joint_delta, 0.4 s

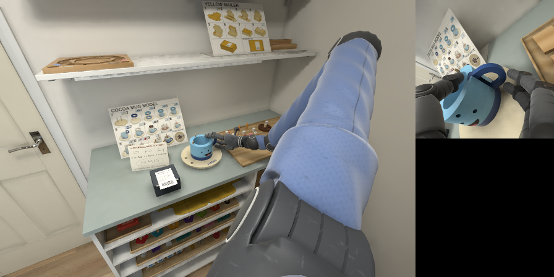R joints 17 112 -84 108 48 -6 -123, 522 -874 91, 94 -11 -32, -32 -60 -73, 85, tips 0 -54 177, 15 55 179, -15 51 177. Torso joints 725. Base. Head -60 32. Camera 97 -88 663, 43 -73 -53, -86 -51 0

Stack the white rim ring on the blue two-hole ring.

R496526463523541510495499t500501500i500497500m500501501 B500500500
